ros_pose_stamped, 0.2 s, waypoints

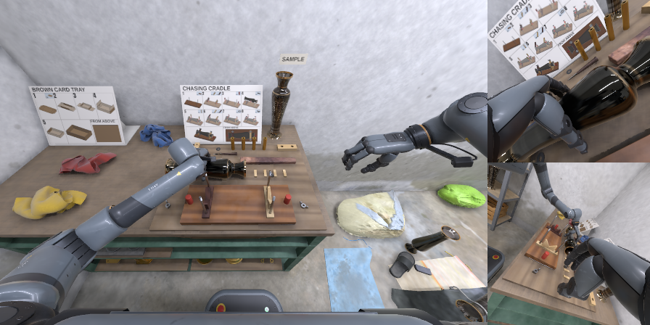R 463 -351 222, 5 23 -97, 17 96 24, 39, tips 17 19 124, 26 74 124, 6 74 124, -13 40 66. L 605 171 55, -1 -3 -100, -100 -2 1, 96, tips 17 13 122, 29 -106 123, 6 -107 125, -18 -107 121. Base. Head 0 47. Camera 130 0 600, 68 0 -73, 0 -100 0
right_pose: {position: {x: 0.4631, y: -0.3515, z: 0.2217}, orientation: {x: 0.086, y: 0.989, z: 0.120, w: 0.015}}
right_gripper: {position: 0.0390}
right_thumb: {thumb_x: 0.0168, thumb_y: 0.0187, thumb_z: 0.1238}
right_index: {index_x: 0.0260, index_y: 0.0742, index_z: 0.1244}
right_middle: {middle_x: 0.0056, middle_y: 0.0743, middle_z: 0.1244}
right_ring: {ring_x: -0.0131, ring_y: 0.0404, ring_z: 0.0664}
left_pose: {position: {x: 0.6048, y: 0.1708, z: 0.0554}, orientation: {x: 0.713, y: -0.701, z: 0.006, w: 0.013}}
left_gripper: {position: 0.0960}
left_thumb: {thumb_x: 0.0169, thumb_y: 0.0127, thumb_z: 0.1219}
left_index: {index_x: 0.0291, index_y: -0.1060, index_z: 0.1235}
left_middle: {middle_x: 0.0056, middle_y: -0.1069, middle_z: 0.1246}
left_ring: {ring_x: -0.0180, ring_y: -0.1070, ring_z: 0.1210}
base: {forward: 0.0000, left: 0.0000, turn_left: 0.000}
head: {pan: 0.001, tilt: 0.821}

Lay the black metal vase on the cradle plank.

right_gripper: {position: 0.0394}
right_thumb: {thumb_x: 0.0169, thumb_y: 0.0189, thumb_z: 0.1230}
right_index: {index_x: 0.0258, index_y: 0.0742, index_z: 0.1244}
right_middle: {middle_x: 0.0056, middle_y: 0.0743, middle_z: 0.1243}
right_ring: {ring_x: -0.0132, ring_y: 0.0404, ring_z: 0.0665}
left_pose: {position: {x: 0.6050, y: 0.1705, z: 0.0528}, orientation: {x: 0.713, y: -0.701, z: 0.006, w: 0.013}}
